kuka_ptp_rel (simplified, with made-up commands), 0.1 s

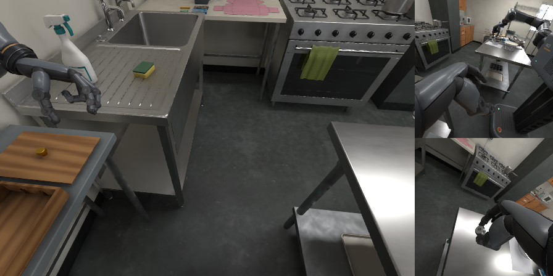R joints 87 131 -79 116 -90 66 -142, 438 -456 1125, -1 0 -100, 87 -49 -1, 9, tips 17 27 123, 25 61 125, 6 45 64, -14 43 57. L joints 41 77 -33 75 -41 103 146, 455 292 1112, -65 -31 -70, -44 90 0, 56, tips 16 -10 124, 27 -83 125, 6 -83 124, -13 -40 67. Torso joints 644. Base. Head 0 49. Camera 130 0 1396, 66 0 -75, 0 -100 0

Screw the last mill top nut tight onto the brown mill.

R: PTP_REL {A1 -0.04, A2 -0.08, A3 -0.08, A4 -0.14, A5 0.01, A6 -0.09, A7 -0.07}
R: GRIP(0.0)
L: PTP_REL {A1 0.12, A2 -0.10, A3 -0.07, A4 -0.04, A5 -0.07, A6 -0.02, A7 0.08}
L: GRIP(55.9)
SET_base({forward -25.8, left -0.2, turn_left 0.88})
